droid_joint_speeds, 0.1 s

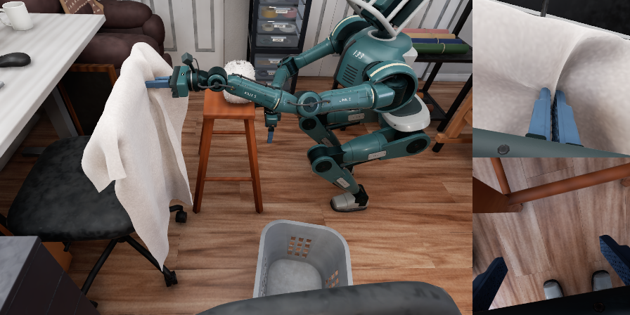R joints 56 7 -74 86 -125 97 -107, 415 35 443, 0 0 -100, 0 -100 0, 110. L joints 84 14 -30 31 29 -25 5, 849 289 847, 100 -1 -8, -1 -100 1, 4. Torso joints 20. Camera 614 1120 1342, -3 -71 -70, -100 2 3

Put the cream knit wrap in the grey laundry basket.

[0.00, 0.00, 0.00, 0.00, 0.00, 0.00, 0.00, 0.00, 0.04, 0.09, 0.04, 0.41, -0.25, -0.41, 0.27, 0.94, 0.000]
